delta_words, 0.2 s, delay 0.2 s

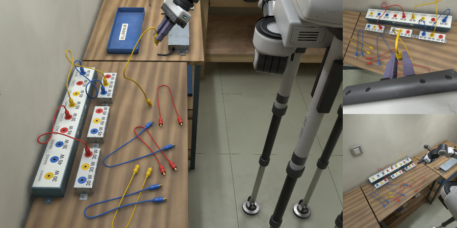R -47 649 1067, -60 75 -27, -39 1 92, 13. Base. Camera 1804, -1 69 73, 100 1 0

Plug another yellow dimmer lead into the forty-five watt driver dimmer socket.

R left 41 down 97 near 46 ccw 5 close 13 B500500500
